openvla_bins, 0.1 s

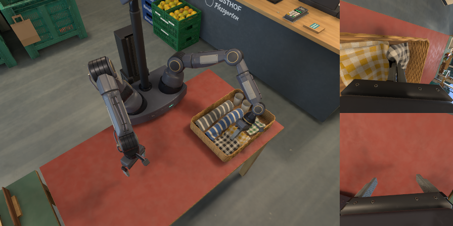R -166 249 1089, 1 60 80, -56 67 -49, 110. L 372 145 1320, -52 76 40, -62 -2 -78, 2. Base. Camera 1216, -1 -59 -80

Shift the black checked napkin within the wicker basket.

128 128 128 128 128 128 255 127 126 125 132 133 124 9 128 128 128
